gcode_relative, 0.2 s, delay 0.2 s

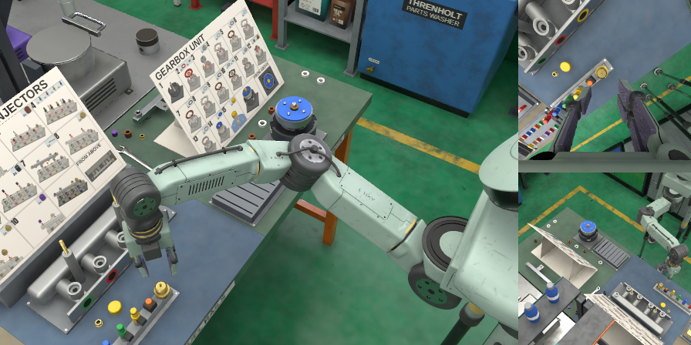R 737 286 163, 0 0 -100, -66 -75 0, 44. Base. Camera 250 660 1143, 34 -54 -77, -85 -52 -1

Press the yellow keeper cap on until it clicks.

M100 (base) 30.8 25.9 0.0
